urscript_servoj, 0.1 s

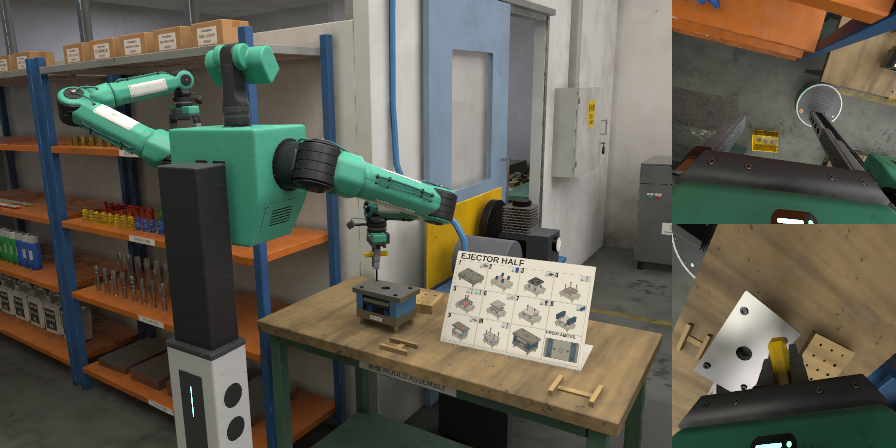R joints 66 28 -87 89 -109 81 -72, 587 -95 194, -2 4 -100, 72 70 1, 15. L joints 42 123 -18 120 125 -100 17, 301 504 642, 0 0 -100, 0 -100 0, 110. Torso joints 867. Base. Camera -1069 -1122 773, 79 57 -22, 58 -82 -4
servoj([1.1562, 0.4860, -1.5137, 1.5598, -1.9010, 1.4070, -1.2576]) # right
rq_move(219) # right
servoj([0.7273, 2.1381, -0.3157, 2.0995, 2.1847, -1.7450, 0.2899]) # left
rq_move(0) # left
set_torso([0.867])
set_base([0.000, 0.000, 0.0000])

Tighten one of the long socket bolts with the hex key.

servoj([1.1202, 0.4919, -1.4643, 1.5692, -1.9379, 1.4182, -0.8047]) # right
rq_move(255) # right
servoj([0.7284, 2.1382, -0.3171, 2.1000, 2.1842, -1.7447, 0.2896]) # left
